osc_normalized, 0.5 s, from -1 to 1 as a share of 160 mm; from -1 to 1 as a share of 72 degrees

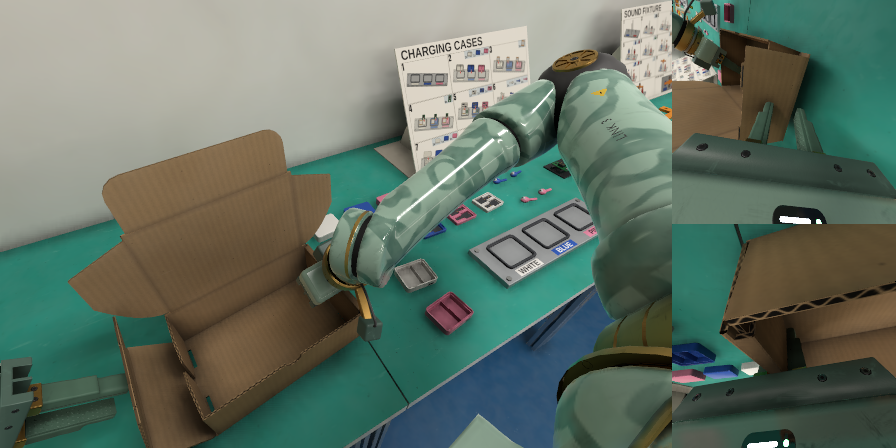R 451 -226 22, 46 -3 -89, 3 100 -1, 9. L 437 76 86, -2 -76 -65, 1 65 -76, 30. Base. Camera 189 -50 467, 57 -44 -69, -61 -79 0

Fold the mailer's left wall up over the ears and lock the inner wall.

[0.001, -0.003, 0.000, 0.000, 0.000, 0.000, 0.91, -0.009, -0.364, -0.017, -0.070, 0.000, 0.003, -0.08, 0.000, 0.000, 0.000]
